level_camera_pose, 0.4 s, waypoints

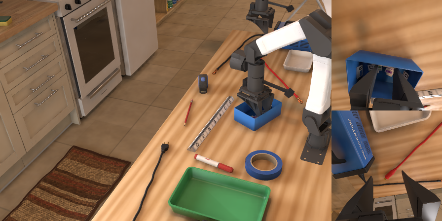R 423 753 1688, -2 100 1, -44 0 -90, 75. L 297 839 1147, 2 100 -3, -78 0 -63, 39. Camera 873, -4 57 82, 100 7 0
R606688672498600501456500410075 L574710537502600497422500437039

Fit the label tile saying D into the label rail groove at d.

L568693540502600499423501436038
